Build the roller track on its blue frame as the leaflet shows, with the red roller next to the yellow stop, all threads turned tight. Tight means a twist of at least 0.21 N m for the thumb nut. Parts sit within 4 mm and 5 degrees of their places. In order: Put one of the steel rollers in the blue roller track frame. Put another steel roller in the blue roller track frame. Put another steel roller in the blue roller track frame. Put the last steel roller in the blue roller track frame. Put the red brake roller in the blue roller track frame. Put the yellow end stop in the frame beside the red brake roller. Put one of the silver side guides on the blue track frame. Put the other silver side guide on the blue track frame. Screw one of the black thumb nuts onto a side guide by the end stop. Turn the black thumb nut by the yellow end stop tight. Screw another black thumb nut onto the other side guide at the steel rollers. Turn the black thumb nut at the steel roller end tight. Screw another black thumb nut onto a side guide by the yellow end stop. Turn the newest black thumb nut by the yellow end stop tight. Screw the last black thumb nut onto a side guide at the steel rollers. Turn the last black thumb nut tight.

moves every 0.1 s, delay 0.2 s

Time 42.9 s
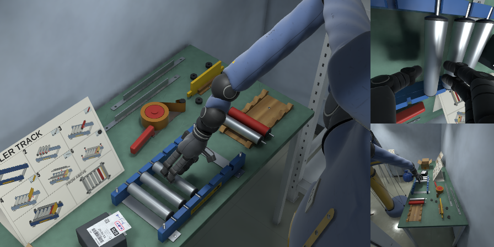C546 R493842532455588486440459431041t500468676i515532678m485531678e611703586

R531484531509500491500
R535490536511500489500
R537494537512500488500
R538496538513500488500
R538498538513500488500
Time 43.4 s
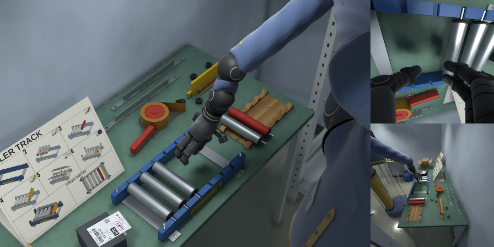C546 R506832546466594497436474427043t500467677i515532678m485532678e617688586

R538499538513500488500
R538499537513500488500
R538499537513500488500
R538500538513500488500
R538501539513500488500
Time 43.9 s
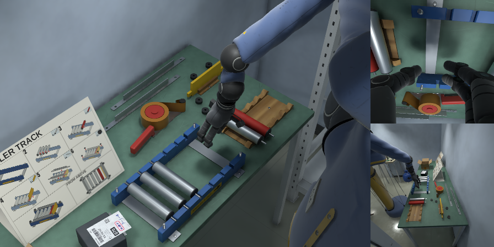C546 R526832567485597518434504425043t500467677i515532678m485532678e619681585

R536505536513500489500
R532509532511500490500
R525513524508500492500
R515515513
R507513505
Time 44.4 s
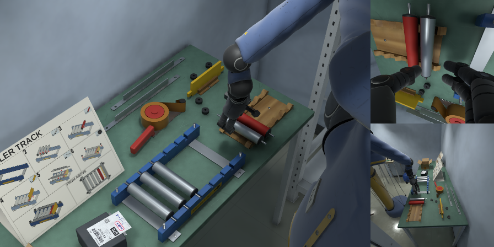C546 R546834587503593538438532428043t500467677i515532678m485532678e619681585

hold
hold
R501498498501500500500
hold
hold
